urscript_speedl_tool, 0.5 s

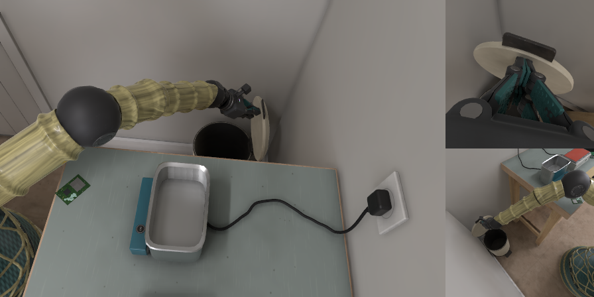R 205 1007 745, 69 68 24, 21 13 -97, 0. Camera 1589, 8 86 50, 100 -10 0

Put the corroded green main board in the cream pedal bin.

speedl(in_tool([-0.005, -0.003, -0.025, 0.02, -0.01, 0.01]), a=5)
rq_move(255)
